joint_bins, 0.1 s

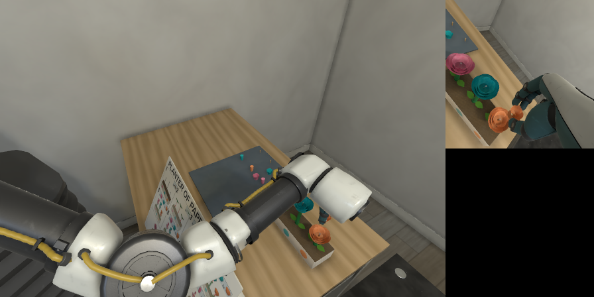R joints 19 56 64 59 -57 -12, 456 -653 205, 0 1 -100, 98 -20 0, 20, tips 15 29 125, 24 64 126, 6 65 125, -10 40 65, -21 39 59. Torso joints 449. Base. Camera 62 -609 697, 64 43 -63, 52 -85 -5

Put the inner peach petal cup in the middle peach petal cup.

131 125 123 126 129 125 46 128 128 128 128 128 128 128 128 128 128 128 128 128 128 128 128 128 128 128
